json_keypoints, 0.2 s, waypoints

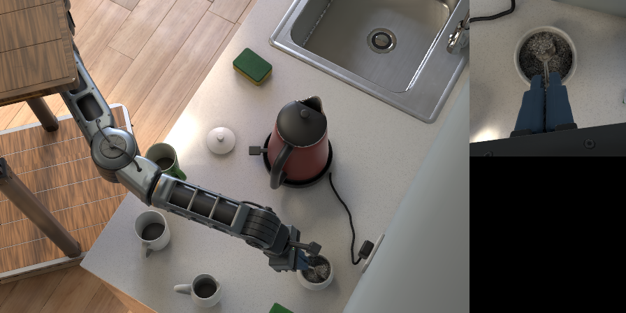R 760 -686 96, 38 -23 -90, -37 -93 8, 7. Camera 562 -1035 1777, 6 36 -93, 97 -25 -3
{"arm": {"points": [714.0, -658.4, 203.1, 764.8, -673.5, 94.7, 755.0, -698.0, 96.7]}}

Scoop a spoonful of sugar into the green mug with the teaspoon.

{"arm": {"points": [698.7, -661.3, 211.3, 757.9, -676.8, 107.6, 750.4, -695.4, 108.1]}}
